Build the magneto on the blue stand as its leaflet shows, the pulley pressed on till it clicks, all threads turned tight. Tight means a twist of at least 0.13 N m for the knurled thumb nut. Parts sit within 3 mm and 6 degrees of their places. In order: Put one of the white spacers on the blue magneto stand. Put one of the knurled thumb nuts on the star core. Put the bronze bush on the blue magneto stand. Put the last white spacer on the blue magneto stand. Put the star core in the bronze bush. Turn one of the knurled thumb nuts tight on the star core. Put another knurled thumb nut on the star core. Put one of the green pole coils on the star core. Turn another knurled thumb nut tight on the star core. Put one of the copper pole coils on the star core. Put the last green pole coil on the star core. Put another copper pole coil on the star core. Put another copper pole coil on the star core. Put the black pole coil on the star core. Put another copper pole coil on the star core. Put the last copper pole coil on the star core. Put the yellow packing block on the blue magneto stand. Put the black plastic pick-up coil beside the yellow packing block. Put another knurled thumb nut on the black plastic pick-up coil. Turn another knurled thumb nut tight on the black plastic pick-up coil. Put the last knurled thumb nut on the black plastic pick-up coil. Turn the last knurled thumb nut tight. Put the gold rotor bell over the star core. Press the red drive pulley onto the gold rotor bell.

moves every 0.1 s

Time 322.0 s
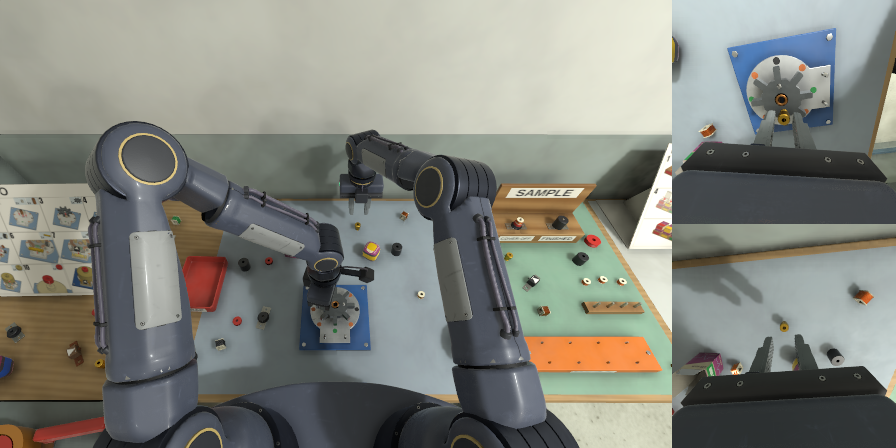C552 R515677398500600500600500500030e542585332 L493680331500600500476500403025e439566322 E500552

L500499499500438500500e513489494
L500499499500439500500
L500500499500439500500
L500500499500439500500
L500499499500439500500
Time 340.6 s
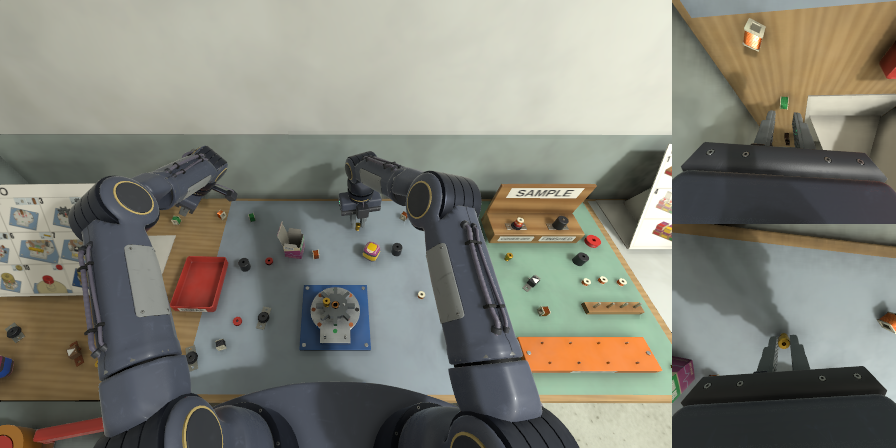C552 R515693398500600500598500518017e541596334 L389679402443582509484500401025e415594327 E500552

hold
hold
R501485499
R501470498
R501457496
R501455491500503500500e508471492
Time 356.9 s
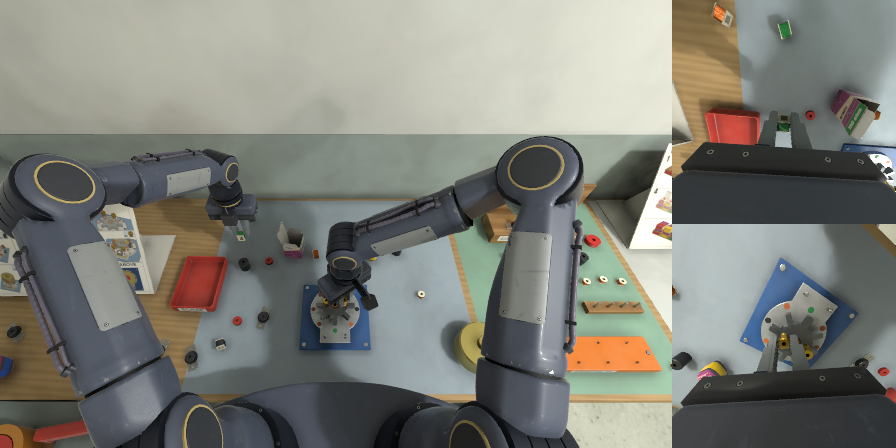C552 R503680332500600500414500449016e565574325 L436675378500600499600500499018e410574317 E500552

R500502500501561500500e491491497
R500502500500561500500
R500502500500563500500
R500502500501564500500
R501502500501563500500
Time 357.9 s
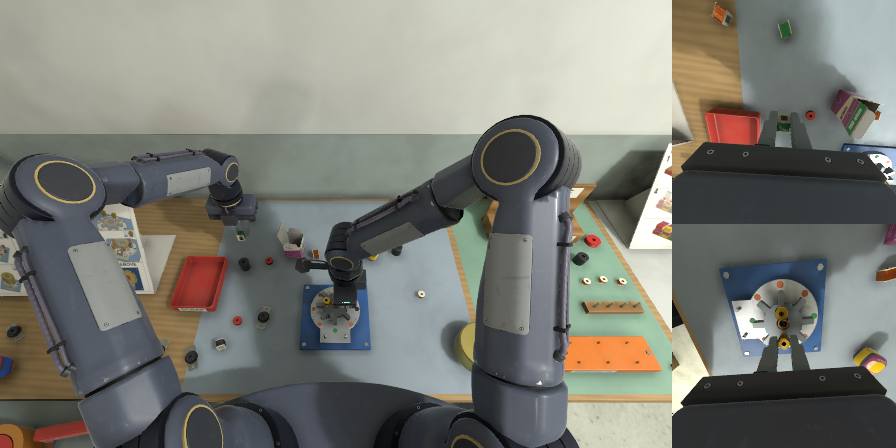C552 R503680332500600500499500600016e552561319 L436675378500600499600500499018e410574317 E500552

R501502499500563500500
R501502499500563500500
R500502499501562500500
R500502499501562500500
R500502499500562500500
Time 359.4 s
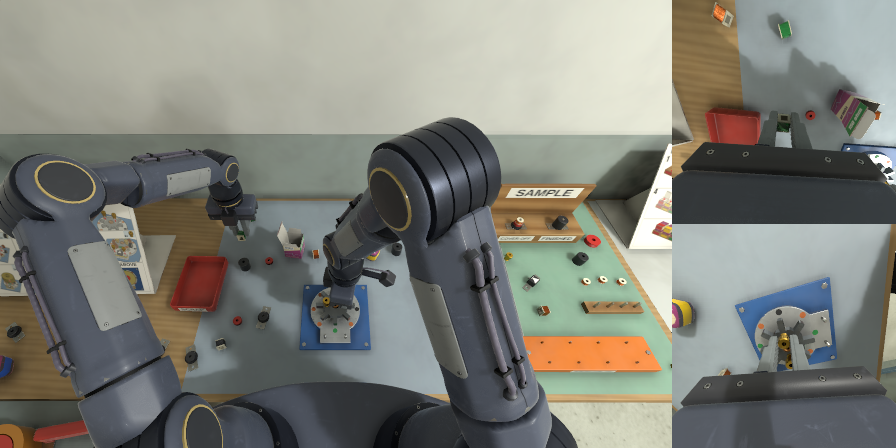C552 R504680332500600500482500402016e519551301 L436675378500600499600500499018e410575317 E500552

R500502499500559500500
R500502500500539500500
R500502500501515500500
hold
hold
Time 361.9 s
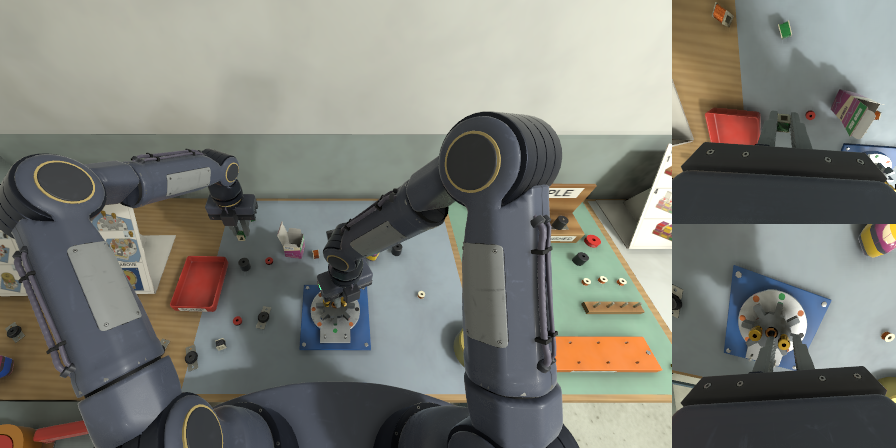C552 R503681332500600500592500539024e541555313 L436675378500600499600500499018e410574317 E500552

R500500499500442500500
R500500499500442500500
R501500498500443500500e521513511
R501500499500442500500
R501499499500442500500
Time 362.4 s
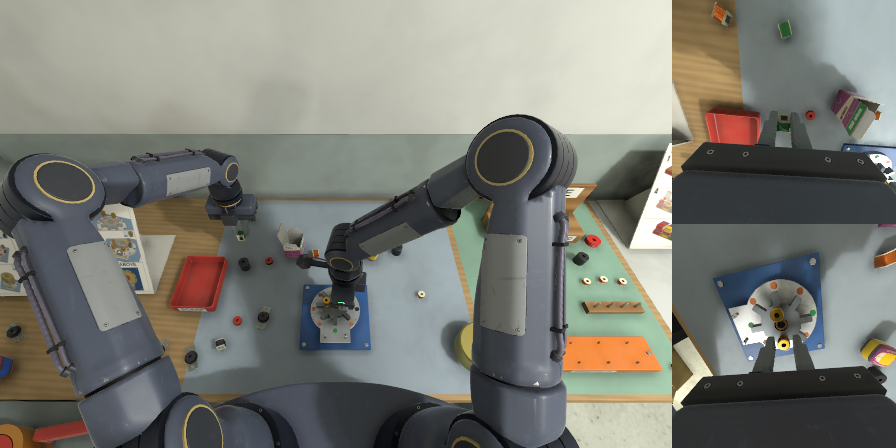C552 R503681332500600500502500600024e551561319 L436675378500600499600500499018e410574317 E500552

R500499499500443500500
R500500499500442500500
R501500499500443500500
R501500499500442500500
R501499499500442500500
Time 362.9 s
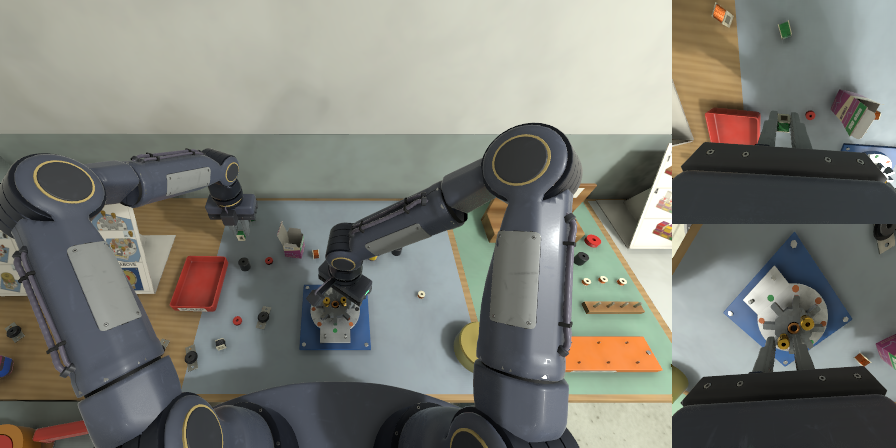C552 R503681332500600500415500552024e558567322 L436674378500600499600500499018e410574317 E500552

R500499499500442500500e514516508
R500500499500441500500
R501500499500442500500
R501500499500443500500
R500499499500446500484
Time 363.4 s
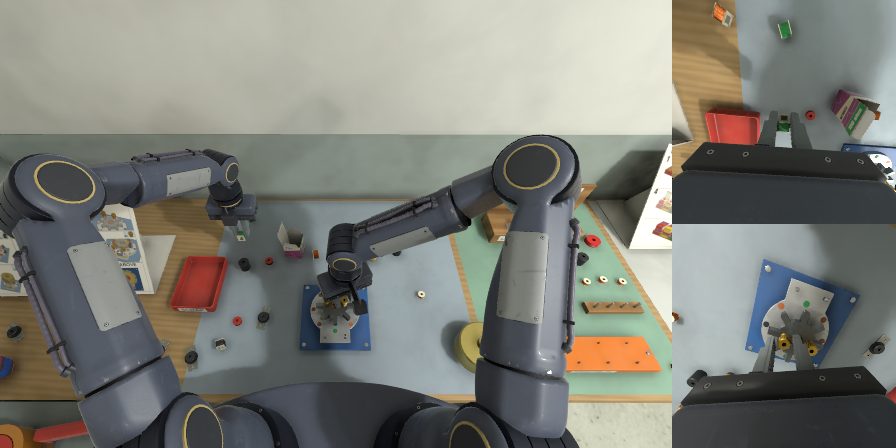C552 R503681332500600500408500461024e565574325 L436675378500600499600500499018e410574317 E500552

R500499499500465500500
hold
R501500499
hold
hold
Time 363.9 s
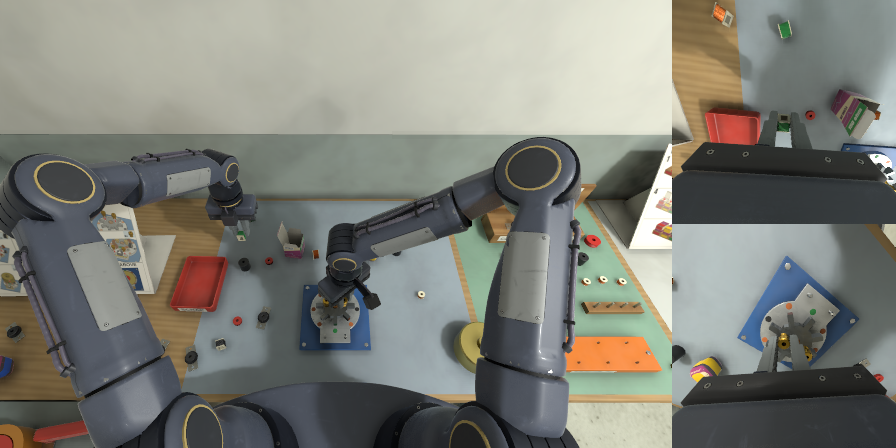C552 R503681332500600500424500435016e566575326 L436675378500600499600500499018e410574317 E500552

R501500499500504500500
R501500499500523500500
R501500499500545500500e495494498
R501500499500557500500
R500500499500558500500
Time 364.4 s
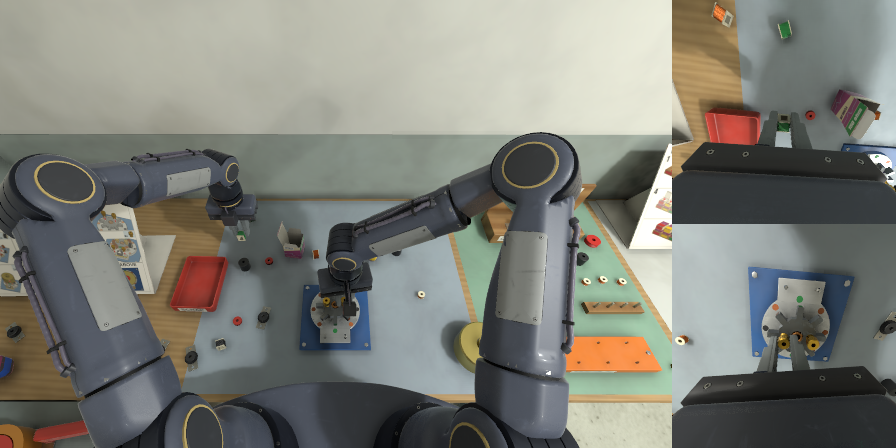C552 R503681332500600500400500493016e564572325 L436675378500600499600500499018e410574317 E500552

R500500499501559500500
R500500499501560500500
R500500499500558500500e490491496
R500500499500558501500
R500500499501559501500
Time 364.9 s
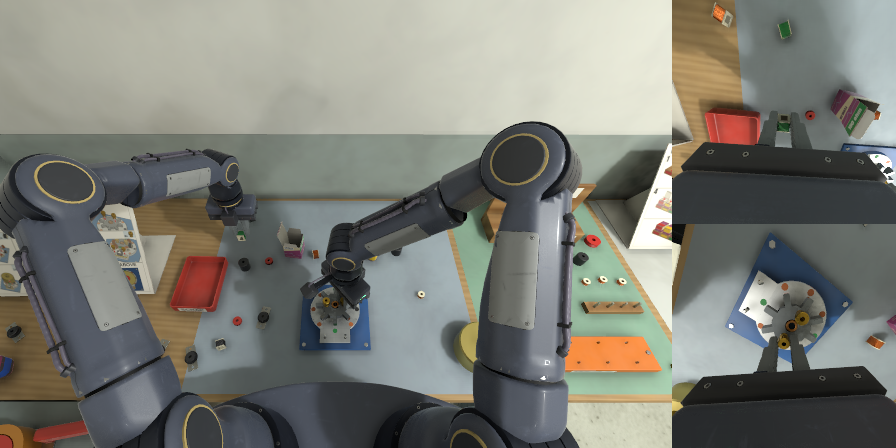C552 R503681332500600500446500584016e557566322 L436675378500600499600500499018e410574317 E500552

R500500499501559500500
R499500499500559500500
R499500499500559500500
R499500500500559500500e484491493
R499499500501559500500
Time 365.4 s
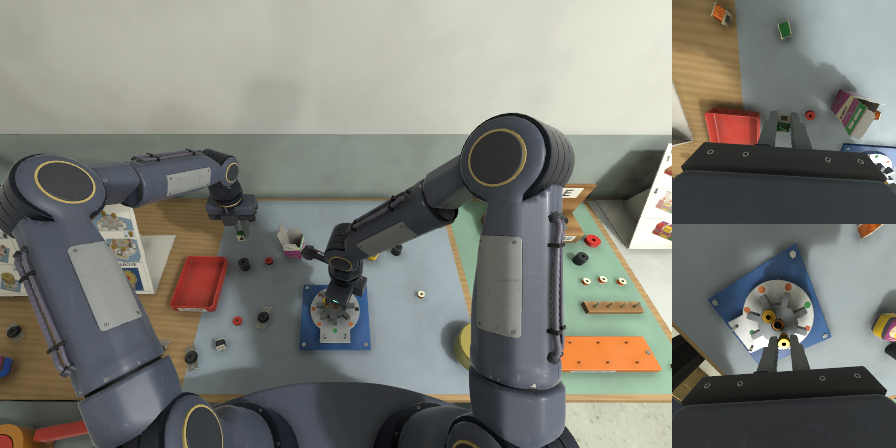C552 R504681332500600500547500588016e549560318 L436675378500600499600500499018e410574317 E500552

R499499500501558500500
R499499500501560500500
R500499500501559500500
R500499500501559500500
R500499500501559500500
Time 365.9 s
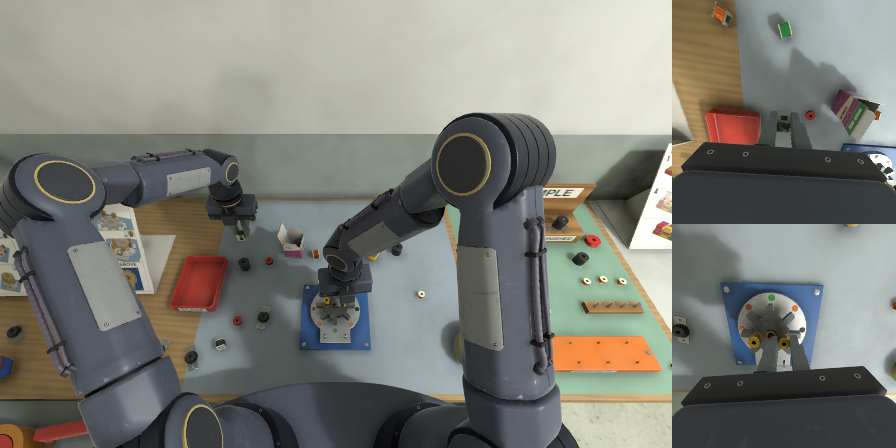C552 R504681331500600500599500511016e538555312 L436675378500600499600500499018e410574317 E500552

R500499500501559500500e482495491
R500499500501558500500
R500499500501559500500
R500499500501559500500
R501499500501559500500
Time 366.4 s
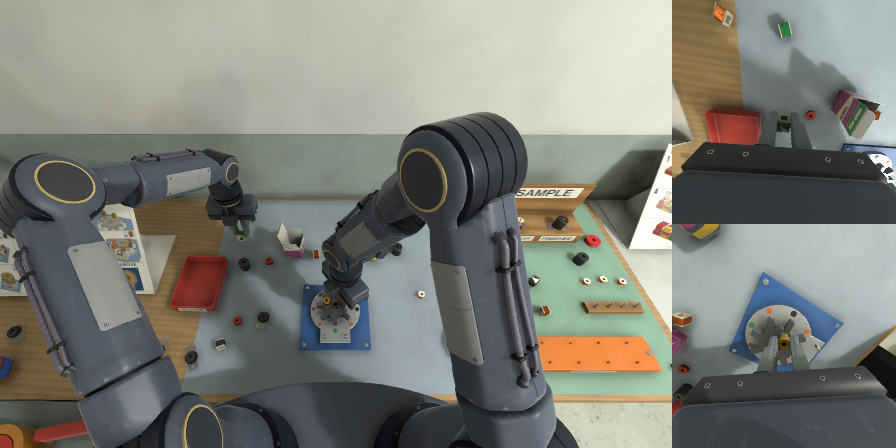C552 R503681331500600500549500413016e528552307 L436675378500600499600500499018e410574317 E500552

R501499500501558500500
R501499500501559500500
R501499500501559500500
R501499500501557500500
R501499499501558500500
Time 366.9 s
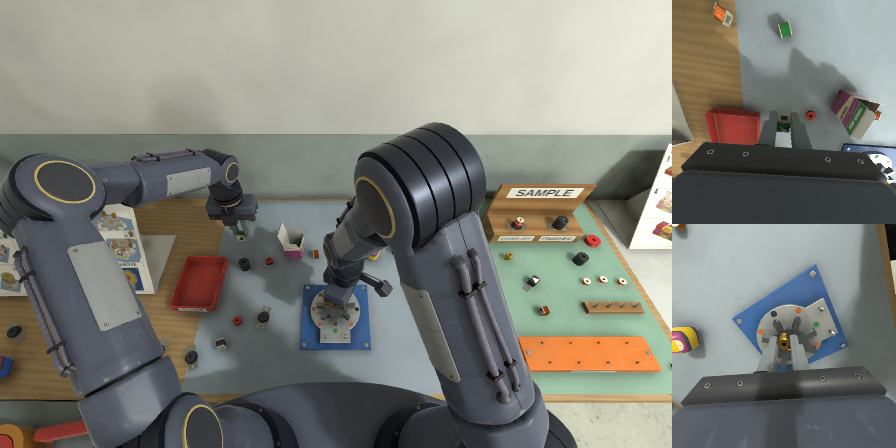C552 R503681332500600500447500415016e517551300 L436675378500600499600500499018e410574317 E500552

R501499499500554499500e473504485
R501499499500534499500
R501499499501514500500
R501499499501502500500
hold
R501499499500499500510
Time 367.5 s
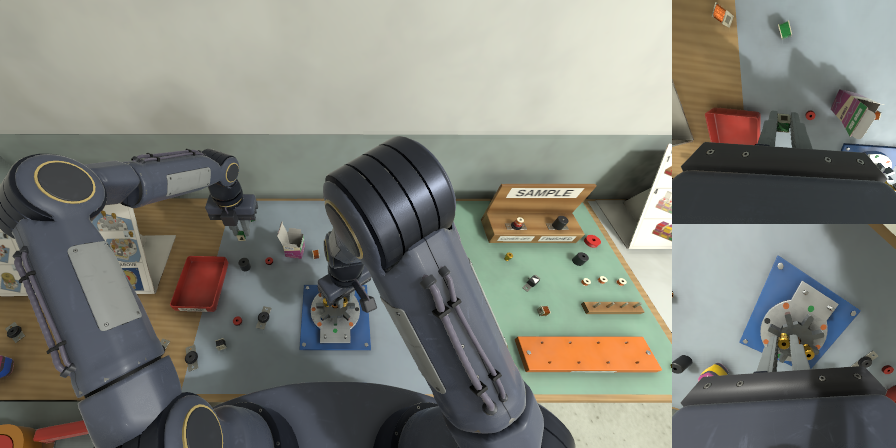C552 R503681332500600500417500443016e510552296 L436675378500600499600500499018e410574317 E500552

R501499499500500500508
hold
hold
hold
hold
R501499499500496500500
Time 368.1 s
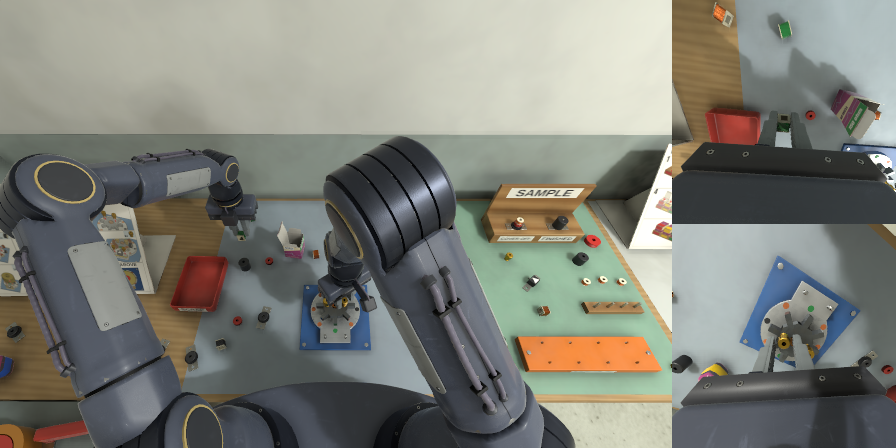C552 R503681332500600500417500444024e510552296 L436675378500600499600500499018e410574317 E500552

R501499499500475500500
R501498499500453500500
R501499499500442500500
R501499499500439500500
R501499499500439500500
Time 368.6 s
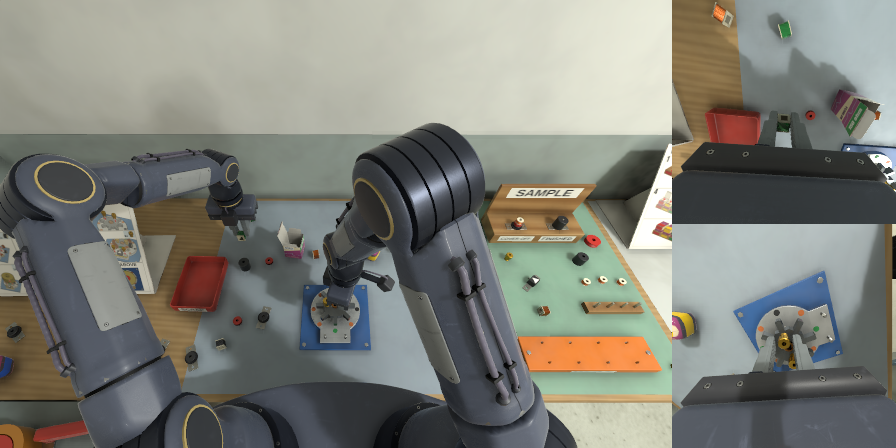C552 R503681332500600500481500402024e518551300 L436675378500600499600500499018e410574317 E500552

R501499499500440500500
R501500499500439500500
R501500499500440500500
R501499499500439500500
R500499499500439500500
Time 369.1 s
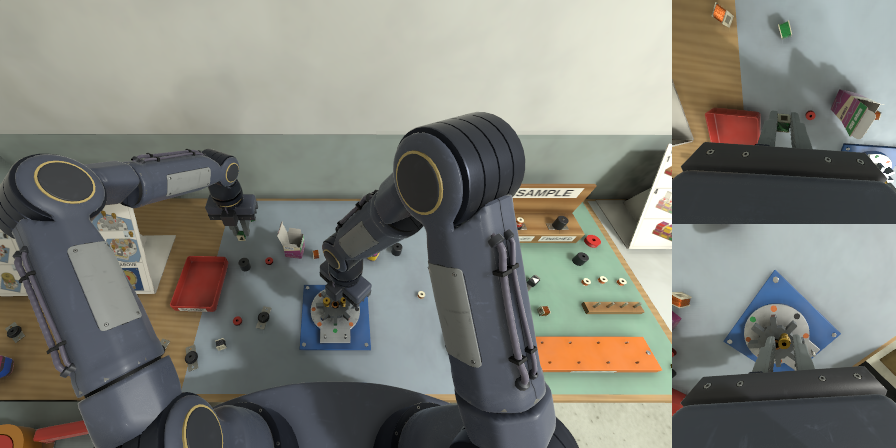C552 R504681332500600500572500430024e528552306 L436675378500600499600500499018e410574317 E500552

R500500499500439500500
R501500499500439500500e525508515
R501499499500440500500
R501499499500439500500
R501499499500438500500
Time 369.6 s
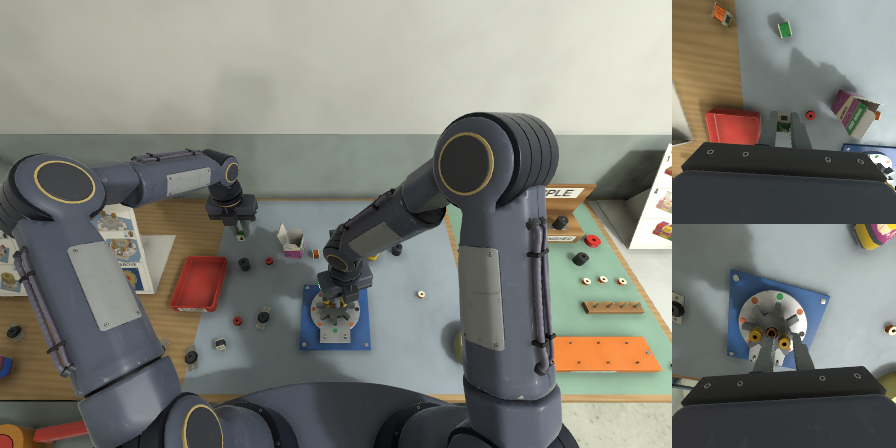C552 R503680332500600500595500533024e540555313 L436675378500600499600500499018e410574317 E500552

R501500499500438499500
R501500499500439499500
R500500499500439500500
R500500499500438500500
R501500499500439500500
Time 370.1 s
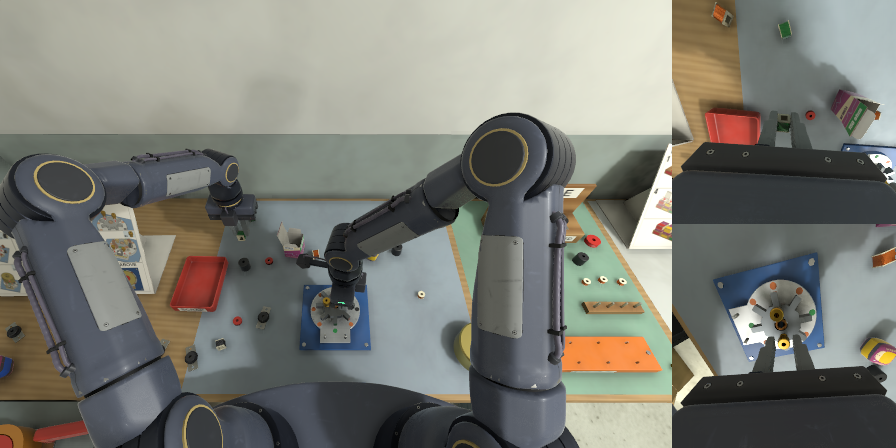C552 R503681332500600500502500600024e550560318 L436675378500600499600500499018e410574317 E500552

R501499499500439500500
R501499499500439500500
R500500499500438500500e518516510
R500500499500439500500
R501499499500438500500
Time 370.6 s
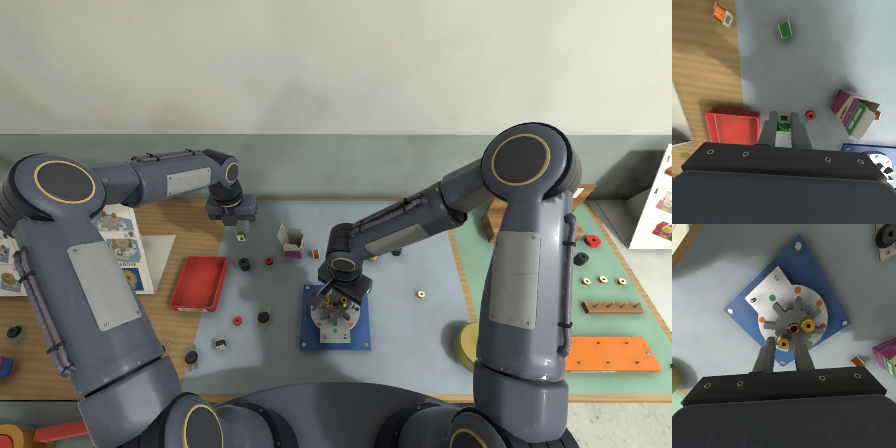C552 R503681332500600500411500546024e559567323 L436675378500600499600500499018e410574317 E500552

R501499499500440500500
R500500499500439500500
R500500499500438500500
R500500499500439500500e512515506
R501499499500440500500
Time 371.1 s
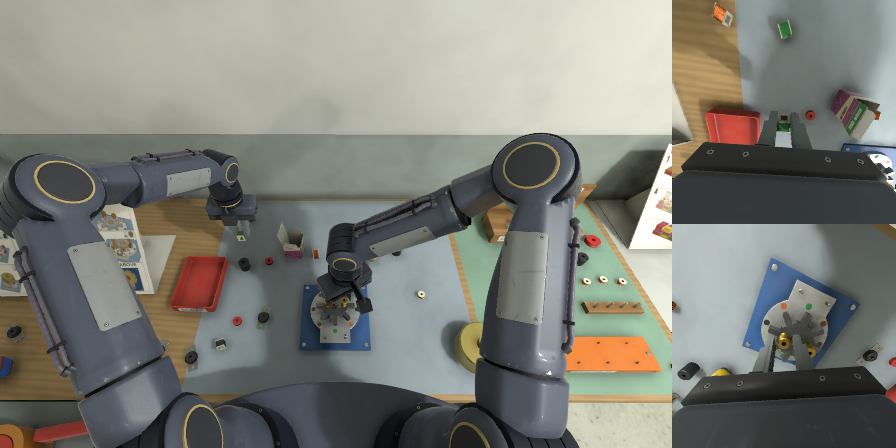C552 R503681332500600500418500443024e565574325 L436675378500600499600500499018e410574317 E500552

R501499499500438500500
R500500499500443500484e512518506
R500500499500464500500
R501500500500486500500
hold
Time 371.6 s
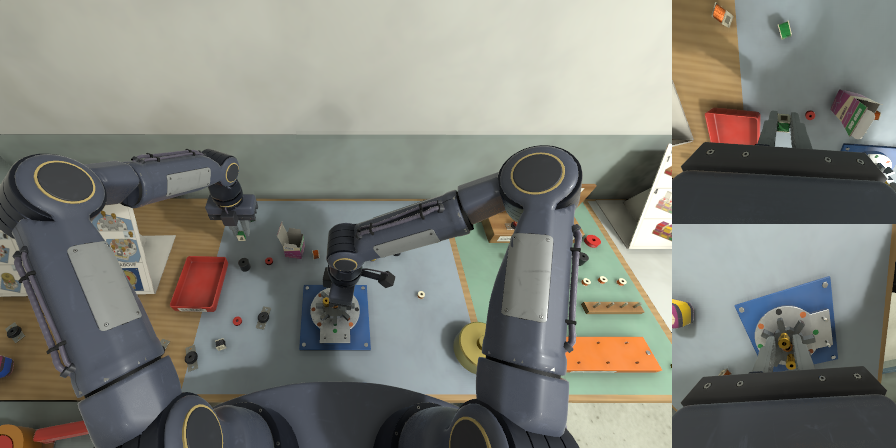C552 R503681332500600500482500402019e569580327 L436675378500600499600500499018e410574317 E500552

hold
hold
R501499499500505500500
R501499499500525500500e498498499
R501499499500548500500
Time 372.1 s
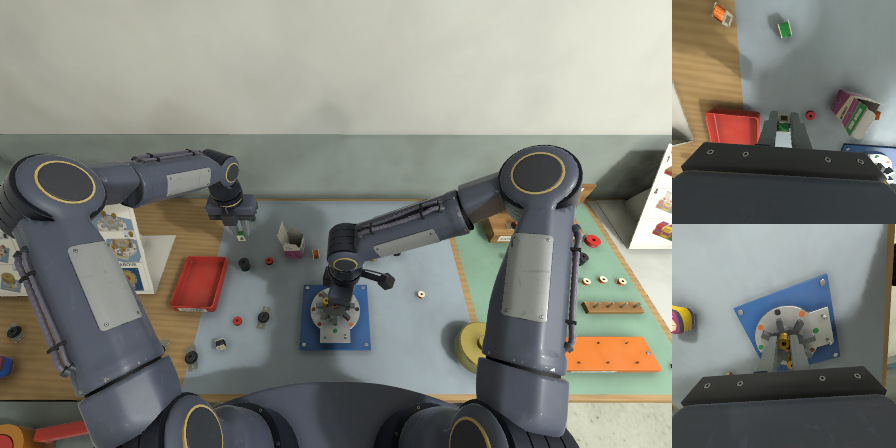C552 R503681332500600500468500405016e569579327 L436675378500600499600500499018e410574317 E500552

R501499499500559500500
R501499499501561500500e492490497
R500499499501563500500
R500499499500563500500
R500499499500561500500
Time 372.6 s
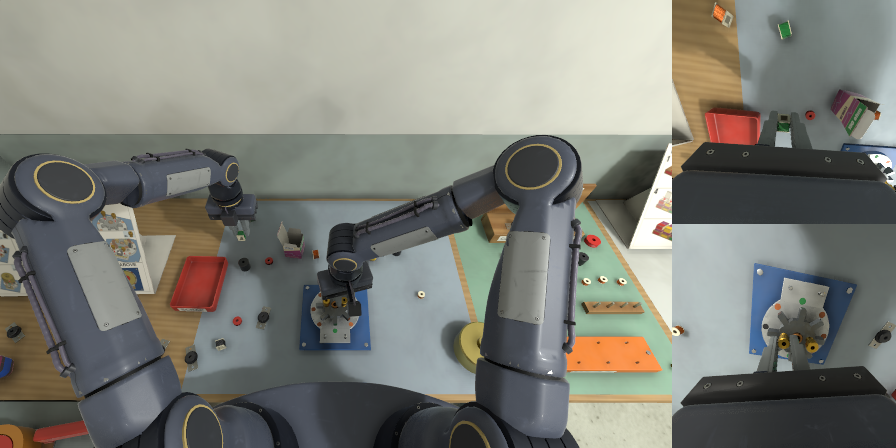C552 R503681332500600500401500484016e564573325 L436675378500600499600500499018e410574317 E500552

R500499499500562500500
R500499499500562500500e489489496
R500499499500562500500
R500499499500562500500
R500499499500561500500
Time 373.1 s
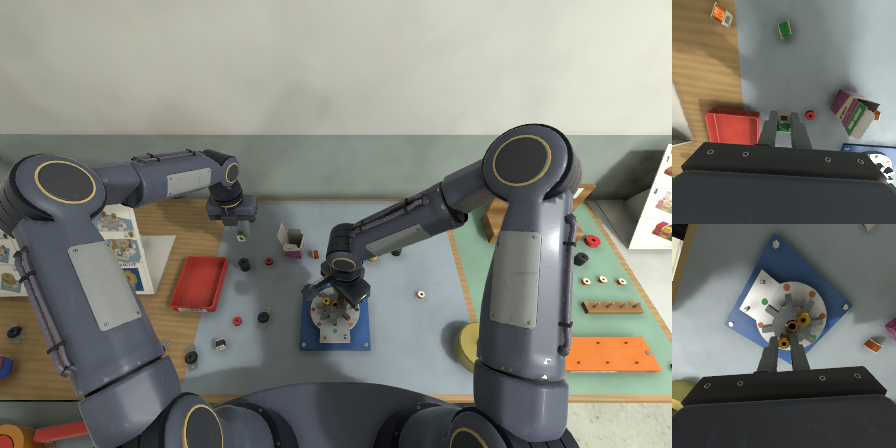C552 R503681332500600500442500582016e558567322 L436675378500600499600500499018e410575317 E500552

R500499499500562500500e486489493
R500499499500562500500
R500499499500563500500
R500499499500561500500
R500499499500562500500e483490492
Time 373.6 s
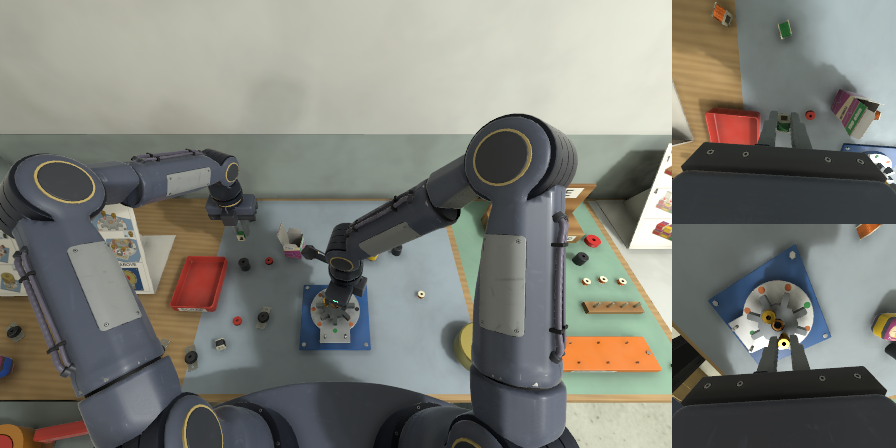C552 R503681332500600500549500587016e549560318 L436675378500600499600500499018e410574317 E500552

R500499500500562500500
R500499500500562500500
R500499500501561500500
R500499500501561500500
R500499500500561500500
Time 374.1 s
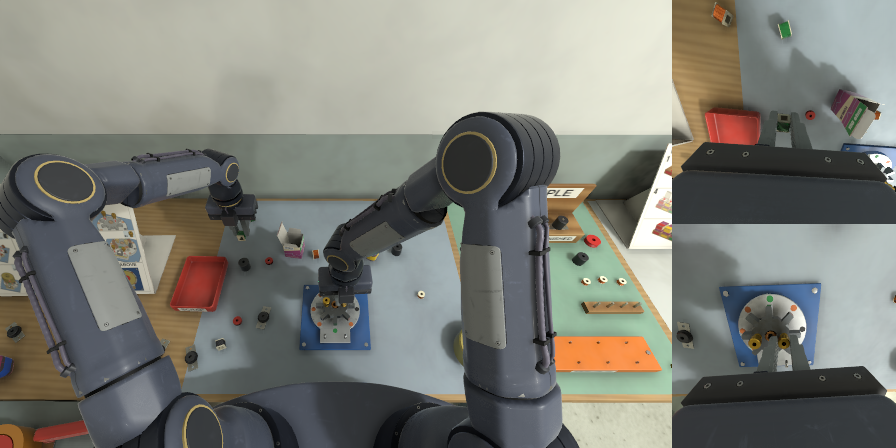C552 R503681332500600500600500494016e539555312 L436675378500600499600500499018e410574317 E500552

R500499500500561500500e481494490
R500499500500561500500
R500498500501562500500
R500498500501561499500
R500498500500561500500
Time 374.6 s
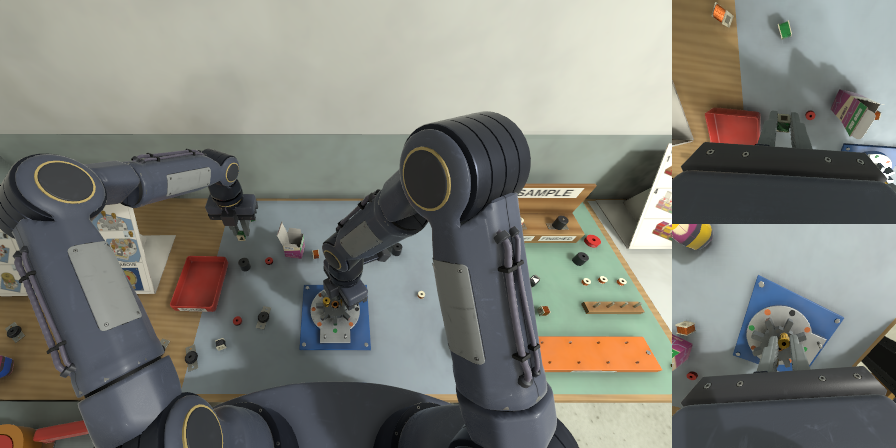C552 R503681332500600500549500413016e527552306 L436675378500600499600500499018e410574317 E500552

R501498500500562500500e481498489
R501498499501562500500
R501498499501561500500
R501499499500561500500e471502483
R501498499500558500500e462505478
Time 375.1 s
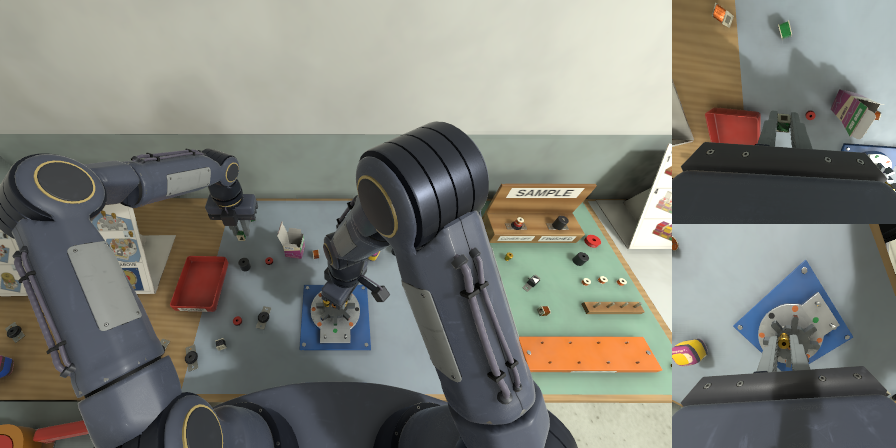C552 R503681332500600500435500424016e516551299 L436675378500600499600500499018e410574317 E500552

R500498499500537499500
R500498499501515499500
hold
hold
R500498499500499500510
R500498499500499500508
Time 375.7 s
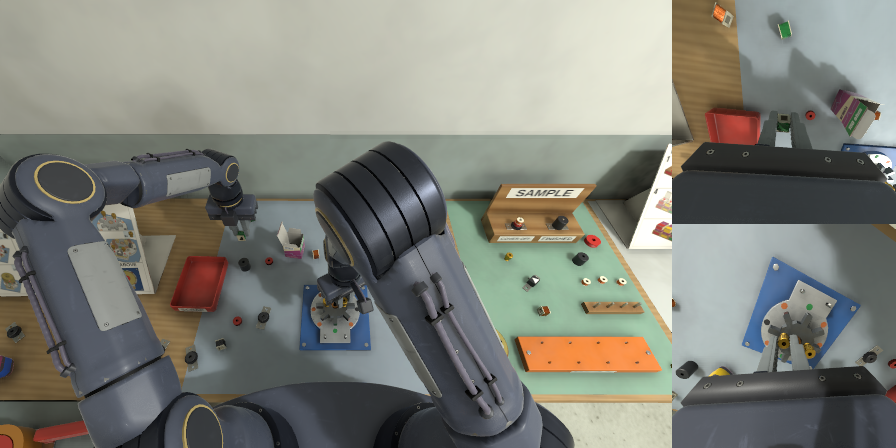C552 R503681332500600500413501450016e508553295 L436675378500600499600500499018e410574317 E500552

hold
hold
hold
hold
R502500499500496500500
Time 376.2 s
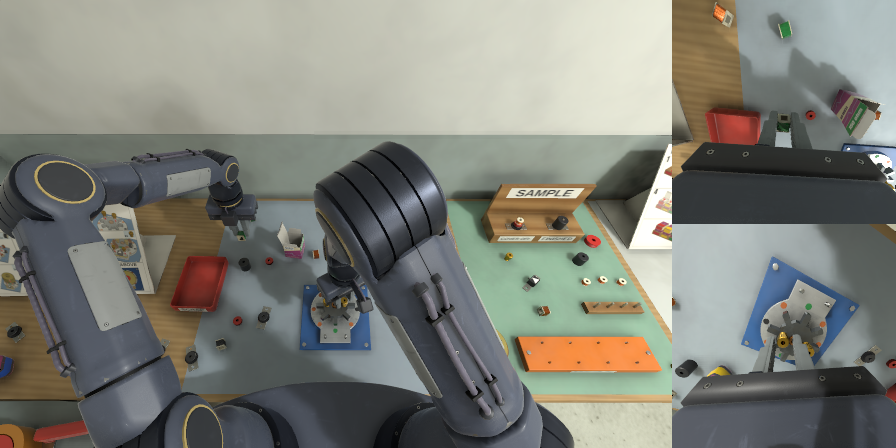C552 R503680332500600500414501449024e508553295 L436675378500600499600500499018e410574317 E500552

R502500499500476500500
R501499499500453500500
R501499499500441500500
R501499499500438500500
R501499499500439500500
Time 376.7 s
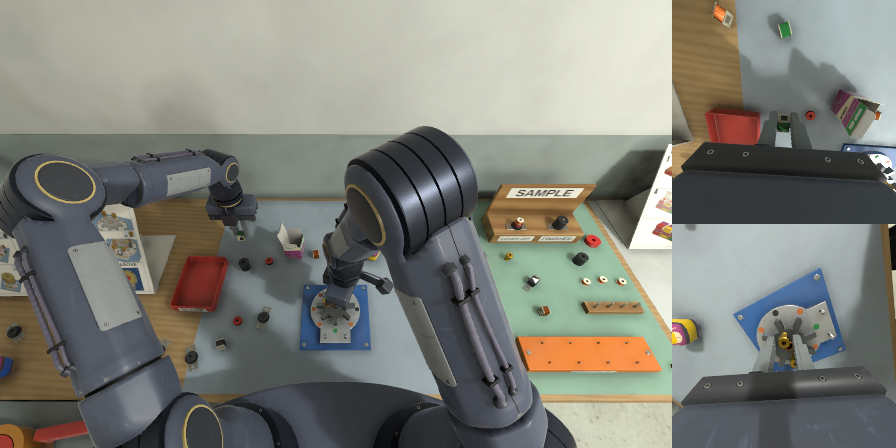C552 R503680332500600501464501407024e516551299 L436675378500600499600500499018e410574317 E500552

R501500499499439500500
R501500499499439500500
R501499499500440500500
R501499499500440500500
R501499499500439500500e524504514
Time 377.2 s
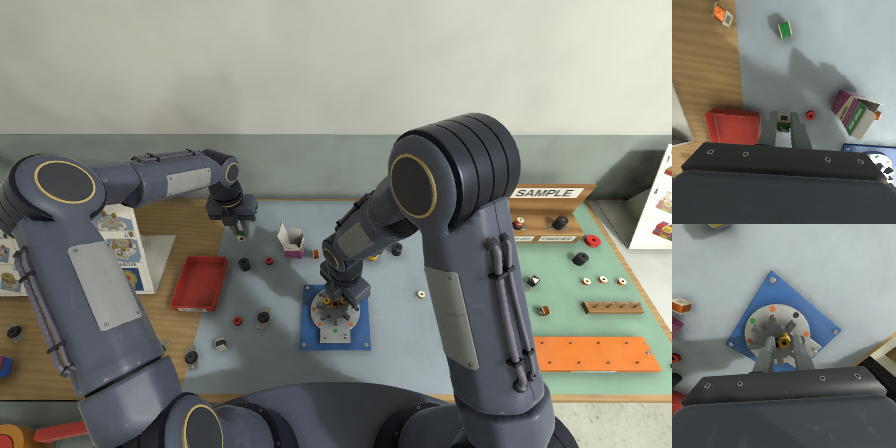C552 R503680332500600500575500434024e527551305 L436675378500600499600500499018e410574317 E500552

R501500500500440500500
R501500499500438500500
R500499499500439500500
R500499499500439500500
R501499499500439500500
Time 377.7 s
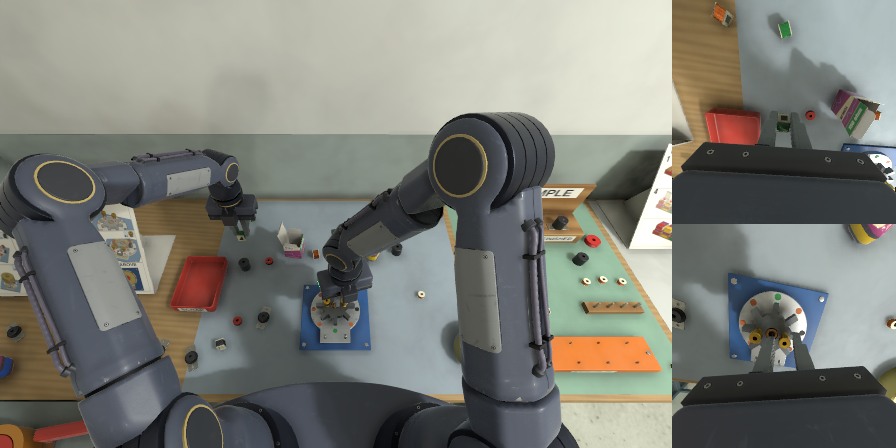C552 R503680332500600500593500538024e538554312 L436675378500600499600500499018e410574317 E500552

R501500499500440500500
R501500499500438500500
R501500499500439499500
R501499499500440499500e521514512
R500499499500439500500
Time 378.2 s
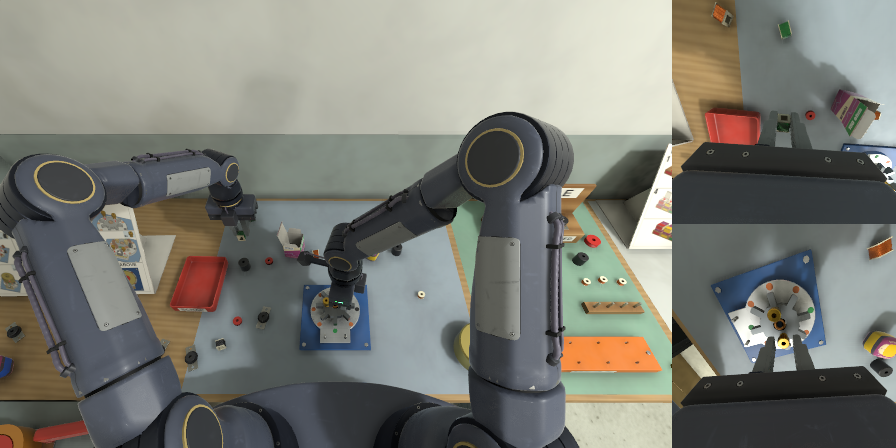C552 R503680332501600500520500598024e549559318 L436675378500600499600500499018e410574317 E500552

R501500499500439500500
R501500498500438500500
R500500498500438500500
R500500499500439500500
R501500499500440500500
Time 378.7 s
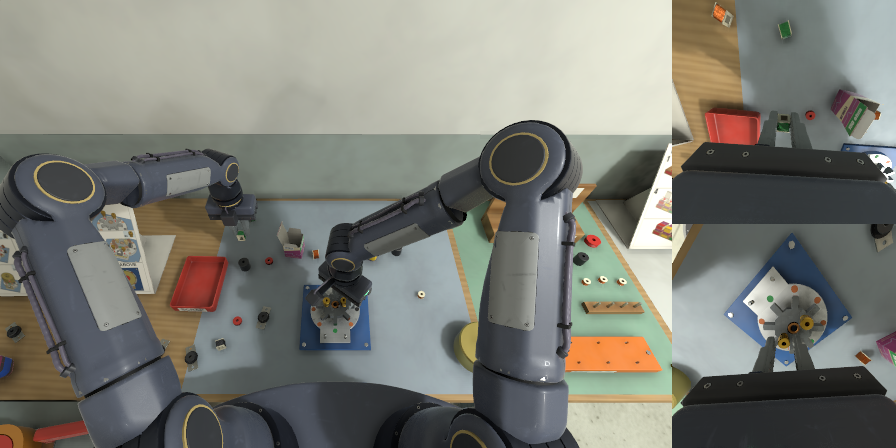C552 R503680332500600500416500554024e558566322 L436675378500600499600500499018e410574317 E500552

R501499499500438500500
R500499499500439500500
R500499499500438500500e513516507
R501500500500439500500
R501500499500439500500
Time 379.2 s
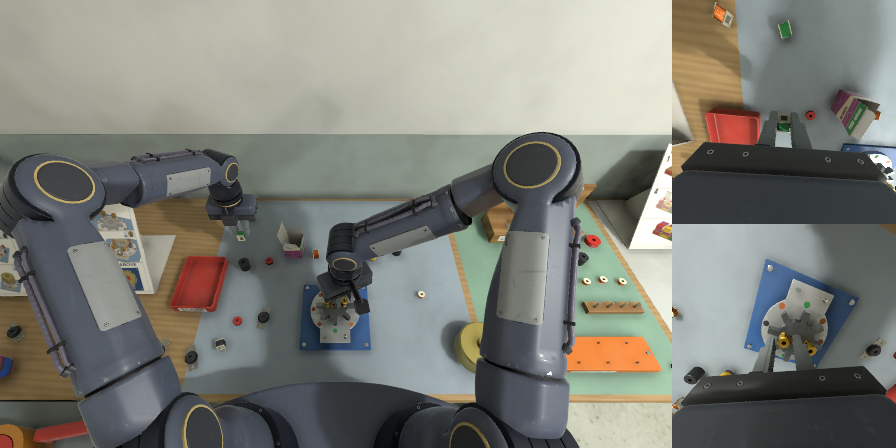C552 R503680332500600500409500458024e565573325 L436675378500600499600500499018e410574317 E500552

R500500499500439500500
R500499499500443500484
R501499499500464500500
R501500499500486500500
hold
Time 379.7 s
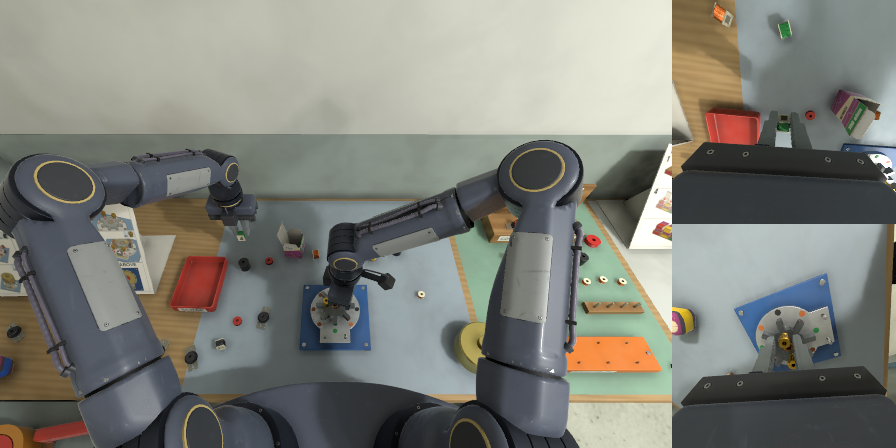C552 R503680332500600500475500403024e567577326 L436675378500600499600500499018e410574317 E500552

hold
hold
R500499499500504500500
R500499499500525500500e498498500
R500499499501547500500
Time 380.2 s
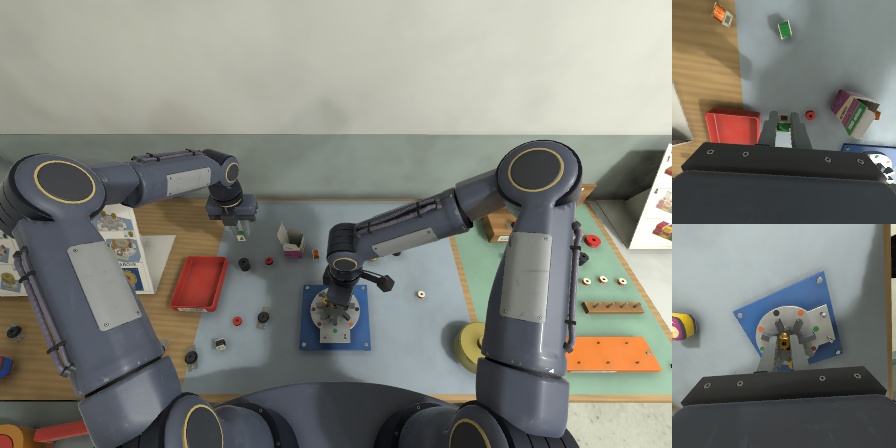C552 R503681331500600500462500408016e567576326 L436675378500600499600500499018e410574317 E500552

R500499499501559500500
R500499499501560500500
R500499499500561500500e491490496
R500499499500561500500
R500499499500563500500
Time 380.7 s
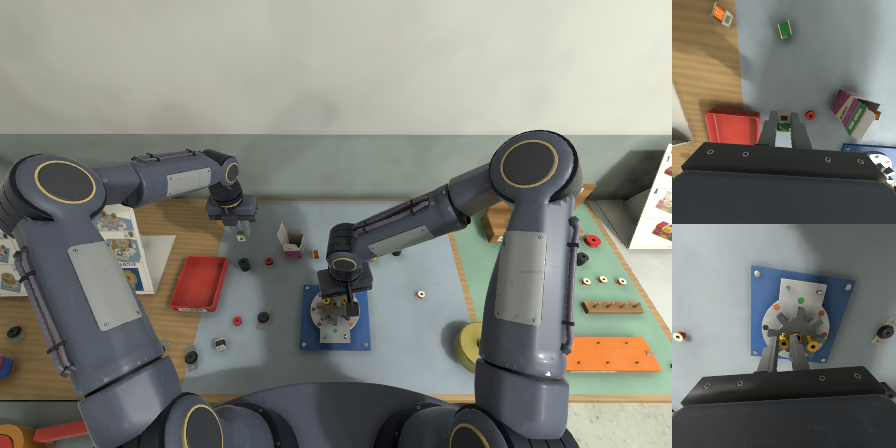C552 R503681331500600500402500479016e562570324 L436675378500600499600500499018e410575317 E500552

R500499499501563500500
R500499499501561500500
R500499499500562500500e488490494
R500499499500561500500
R500499499500562500500
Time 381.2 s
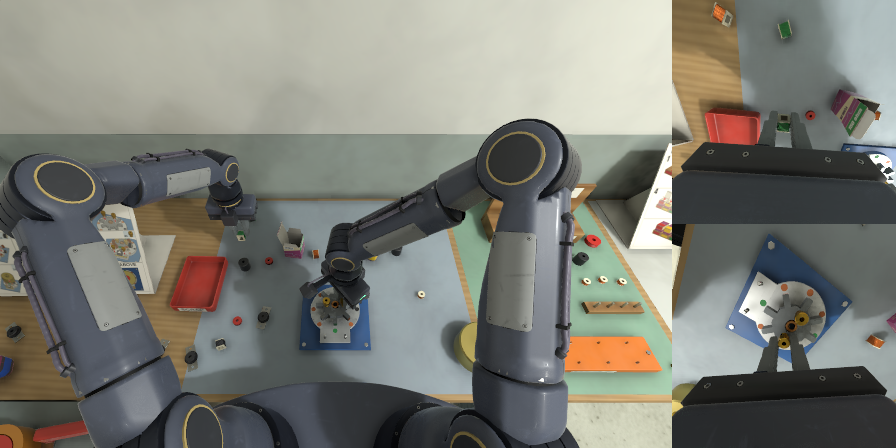C552 R503680331500600500447500585016e555564320 L436675378500600499600500499018e410574317 E500552

R500499499500562500500
R500498499501561500500
R500498499501561500500
R500498499500561500500
R500498499500562500500
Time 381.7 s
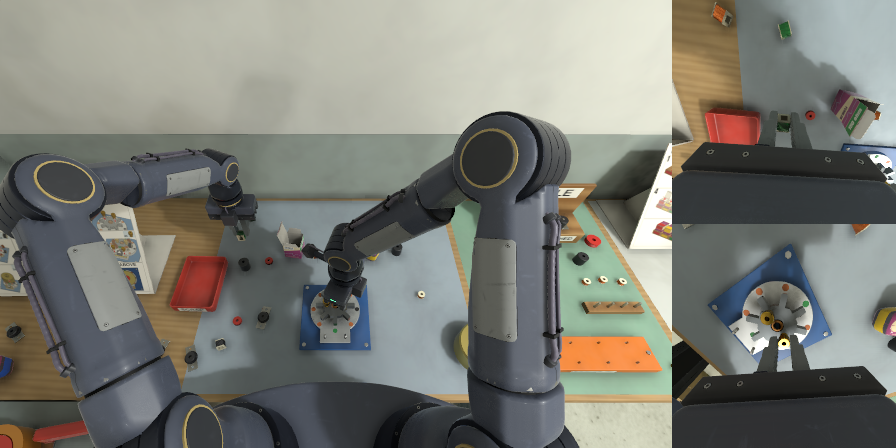C552 R503680331500600500553500585016e545557315 L436675378500600499600500499018e410574317 E500552

R500498499500560500500
R500498499501562500500e482492491
R500498499501562500500
R500498499500561500500
R500498499500562501500
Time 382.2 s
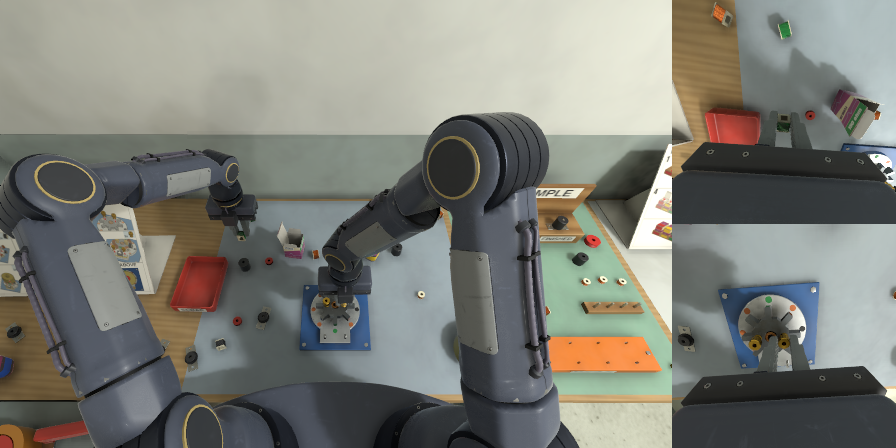C552 R503681331501600500600499502016e534553310 L436675378500600499600500499018e410574317 E500552

R500498499501561500500
R500498499501562500500
R500498499501562500500
R500498499500560500500
R500498499501561501500
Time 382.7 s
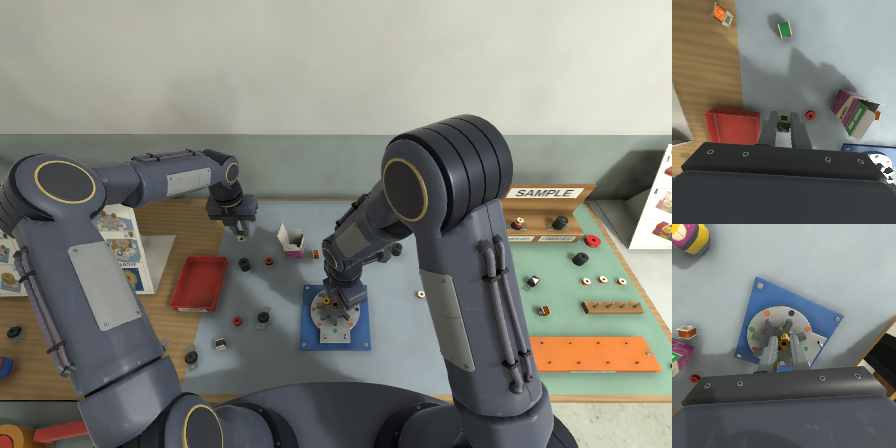C552 R503681331501600500536500407016e523551303 L436675378500600499600500499018e410574317 E500552

R500498500501557500500
R501498500500537500500
R501498500500514500500
hold
hold
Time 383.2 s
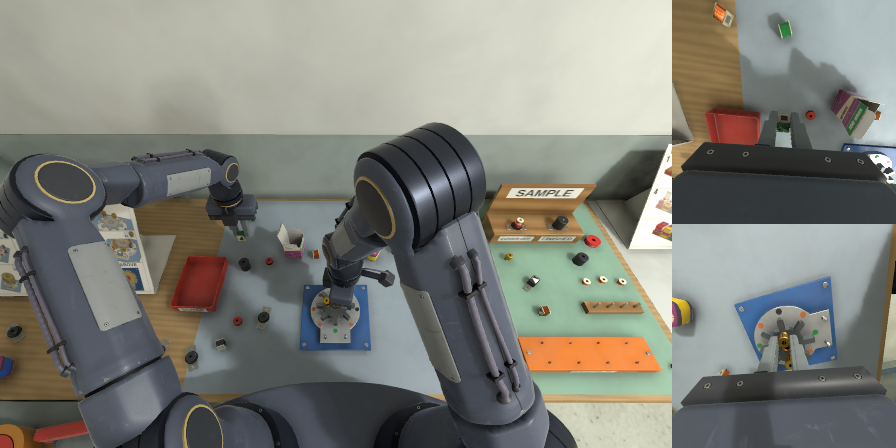C552 R503681332500600500482500402016e517551300 L436675378500600499600500499018e410575317 E500552

R501499499500517500500
R501499499501530500500
R501499499501525500500
hold
hold
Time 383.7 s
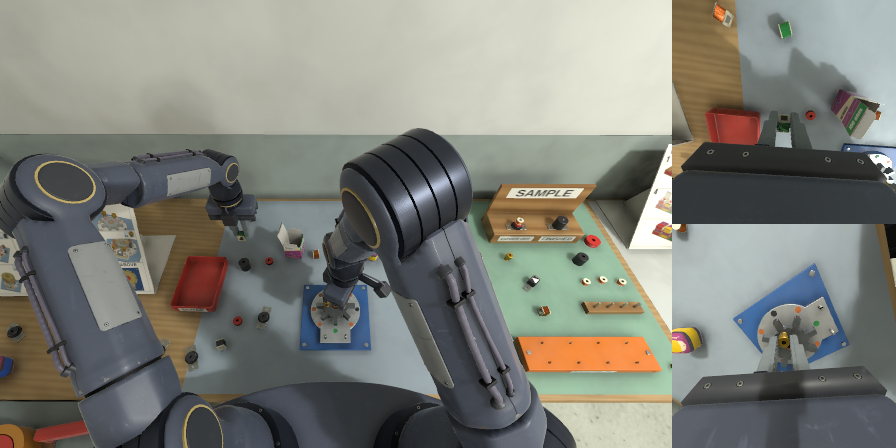C552 R503681332500600500455501411016e514552298 L436675378500600499600500499018e410575317 E500552

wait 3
R502499499
hold
hold
R502499498500517500500e499501499
R502499498500531500500
R502499499500525500500
